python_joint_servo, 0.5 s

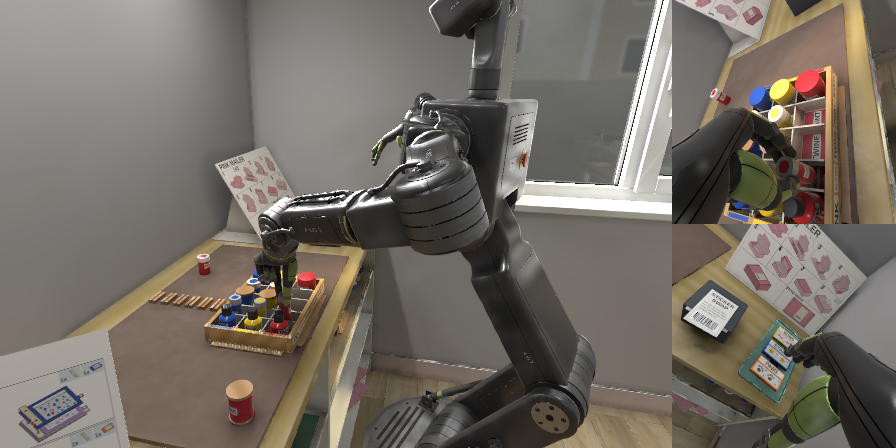R joints 53 84 -41 127 -97 68 -161, 401 -301 1050, -1 -1 -100, 92 40 -1, 96, tips 15 -12 123, 21 106 124, 4 106 125, -13 107 122, -28 104 102. L joints 96 120 -118 128 95 -43 -37, 250 398 892, -1 1 -100, -81 58 1, 18, tips 14 -30 124, 24 -62 125, 6 -64 125, -10 -43 56, -22 -42 51. Torso joints 441. Base. Camera -265 911 1301, 57 -76 -33, -80 -60 0
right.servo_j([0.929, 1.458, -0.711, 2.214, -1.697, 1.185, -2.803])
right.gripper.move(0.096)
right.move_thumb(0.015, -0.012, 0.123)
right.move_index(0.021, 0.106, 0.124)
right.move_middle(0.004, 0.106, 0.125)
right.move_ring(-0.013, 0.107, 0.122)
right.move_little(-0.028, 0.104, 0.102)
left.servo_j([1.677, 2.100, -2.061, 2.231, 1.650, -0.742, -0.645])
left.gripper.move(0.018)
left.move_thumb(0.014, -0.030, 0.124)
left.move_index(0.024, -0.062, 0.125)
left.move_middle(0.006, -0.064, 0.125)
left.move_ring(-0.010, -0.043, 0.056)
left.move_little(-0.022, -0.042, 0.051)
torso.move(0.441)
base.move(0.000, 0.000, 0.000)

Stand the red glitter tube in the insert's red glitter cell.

left.servo_j([1.669, 2.069, -2.137, 2.199, 1.630, -0.664, -0.666])
left.gripper.move(0.004)
left.move_thumb(0.015, -0.033, 0.123)
left.move_index(0.024, -0.061, 0.124)
left.move_middle(0.006, -0.062, 0.124)
left.move_ring(-0.010, -0.042, 0.056)
left.move_little(-0.021, -0.042, 0.051)
